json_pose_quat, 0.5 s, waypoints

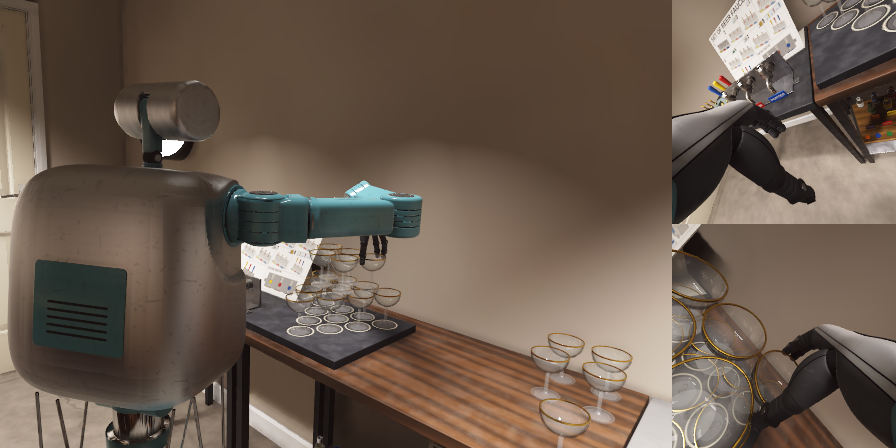R 589 -382 231, 1 -2 -100, 94 -34 2, 93, tips 16 -7 124, 21 99 126, 4 101 125. L 347 115 91, 0 0 -100, -100 0 0, 88, tips 15 5 124, 21 -98 125, 4 -98 125. Base. Camera -773 -573 555, 96 22 -16, 23 -97 4
{"right": {"position": [0.589, -0.382, 0.231], "rotation": [0.011, 0.818, 0.575, 0.000], "gripper": 0.093, "thumb": [0.016, -0.007, 0.124], "index": [0.021, 0.099, 0.126], "middle": [0.004, 0.101, 0.125]}, "left": {"position": [0.347, 0.115, 0.091], "rotation": [0.000, -0.707, 0.707, 0.000], "gripper": 0.088, "thumb": [0.015, 0.005, 0.124], "index": [0.021, -0.098, 0.125], "middle": [0.004, -0.098, 0.125]}, "base": [0.000, 0.000, 0.000]}

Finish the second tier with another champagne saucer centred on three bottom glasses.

{"right": {"position": [0.589, -0.383, 0.258], "gripper": 0.096, "thumb": [0.016, -0.009, 0.124], "index": [0.021, 0.103, 0.125], "middle": [0.004, 0.103, 0.125]}}
